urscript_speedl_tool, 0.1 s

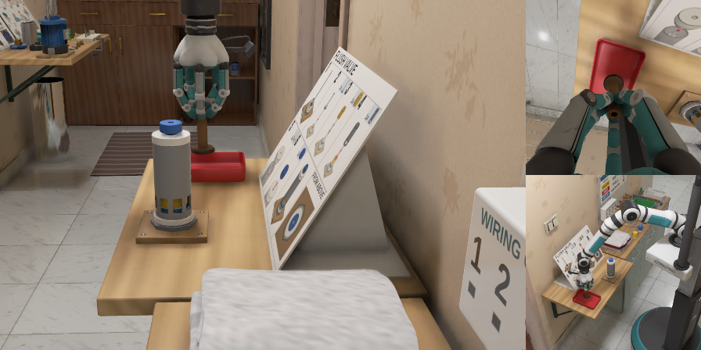R -116 283 1200, 0 100 0, -58 0 -82, 14, tips 0 -12 146, 13 -4 146, 9 14 147, -9 14 148, -14 -4 146. Camera 1157, 1 33 94, 100 -2 0

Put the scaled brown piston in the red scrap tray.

speedl(in_tool([-0.002, -0.002, 0.082, 0.00, 0.00, 0.00]), a=5)
rq_move(255)
set_thumb([0.000, -0.004, 0.011])
set_index([0.001, 0.012, 0.000])
set_middle([0.000, 0.000, 0.000])
set_ring([-0.013, -0.012, 0.000])
set_little([0.000, 0.000, 0.000])
